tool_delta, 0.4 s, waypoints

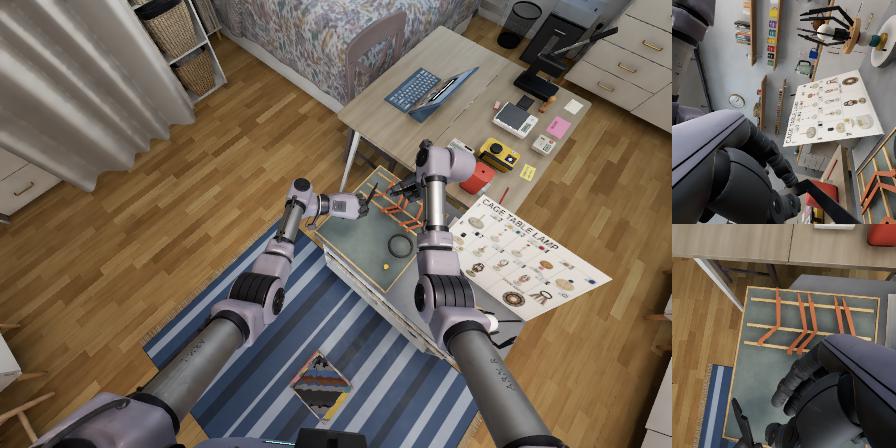R 176 705 387, -81 58 -10, 51 77 38, 15, tips 15 32 124, 22 62 125, 5 62 125, -11 40 66, -27 38 59. L 93 765 359, 64 61 46, -76 45 47, 0, tips 15 -36 124, 21 -55 125, 5 -45 63, -12 -43 56, -28 -40 51. Base. Head 5 69. Camera 1006, 0 93 36, 100 0 0

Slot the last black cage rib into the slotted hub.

R515504506503506503501t500500500i500500500r500500499l500500500 L500500500500500500500t503488496i499511495m500500500r500500500l500500500 B500500500
